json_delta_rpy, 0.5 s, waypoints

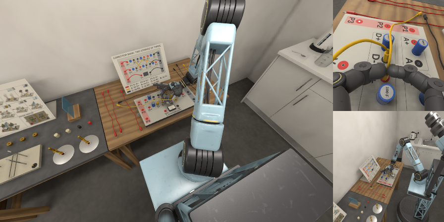R 560 -53 62, 4 86 -50, 99 3 13, 0, tips 0 -15 158, 30 126 155, 0 8 160, -30 128 154. Base. Camera 2 173 790, 51 -24 -83, -43 -90 0

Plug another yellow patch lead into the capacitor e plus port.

{"arm": {"position": {"x": 2.1, "y": -0.1, "z": -5.1}, "rotation": {"roll": 0.1, "pitch": 0.1, "yaw": -0.1}, "grip": 0.06, "thumb": {"thumb_x": 0.0, "thumb_y": -2.9, "thumb_z": 0.0}, "index": {"index_x": 0.0, "index_y": -0.5, "index_z": 0.2}, "middle": {"middle_x": 0.0, "middle_y": 10.1, "middle_z": 0.0}, "ring": {"ring_x": 0.0, "ring_y": -3.9, "ring_z": 3.9}}}
